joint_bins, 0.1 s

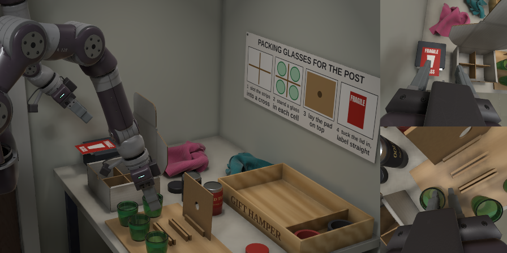R joints -20 42 48 71 -68 14 107, 495 -79 59, 31 -12 -94, -36 -93 0, 22. L joints 23 5 56 110 -36 -32 10, 437 274 205, 65 -6 -75, -9 -100 1, 57. Torso joints 854. Base. Camera -139 -1389 838, 46 81 -36, 87 -49 1

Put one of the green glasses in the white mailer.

128 127 129 127 127 127 129 60 128 128 128 128 128 128 128 155 128 128 128 128
